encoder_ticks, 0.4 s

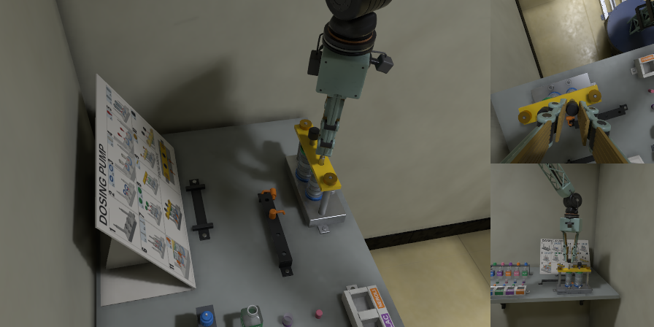R joints 68 33 104 0 43 -42, 312 -690 209, 0 0 -100, 43 90 0, 24. Torso joints 167. Base. Camera 658 -42 885, -18 -66 -73, -98 22 4
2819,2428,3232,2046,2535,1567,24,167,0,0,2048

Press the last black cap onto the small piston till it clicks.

2819,2437,3238,2046,2519,1567,16,167,0,0,2048
